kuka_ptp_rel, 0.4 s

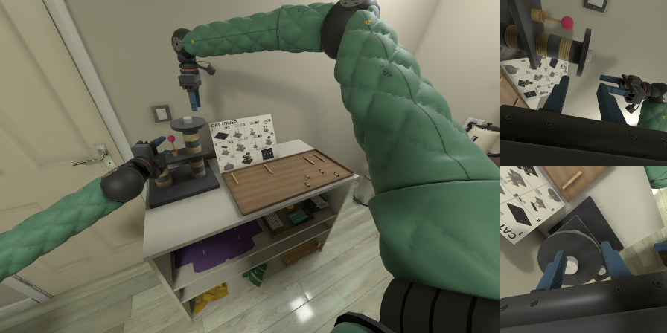R joints 124 23 -119 77 -57 85 154, 894 -96 1279, 0 0 -100, -94 34 0, 54. L joints 58 44 -60 131 0 -55 -24, 753 50 1189, 90 -43 0, 0 0 100, 44. Torso joints 690. Base. Head -22 34. Camera 146 -32 1467, 76 -31 -57, -38 -93 0

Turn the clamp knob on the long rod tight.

R: PTP_REL {A1 2.43, A2 3.99, A3 -0.17, A4 6.64, A5 -0.69, A6 -0.31, A7 -4.38}
L: PTP_REL {A1 -0.02, A2 0.05, A3 0.02, A4 -0.10, A5 0.04, A6 0.14, A7 0.03}
SET_base({forward 0.1, left 0.1, turn_left 0.04})
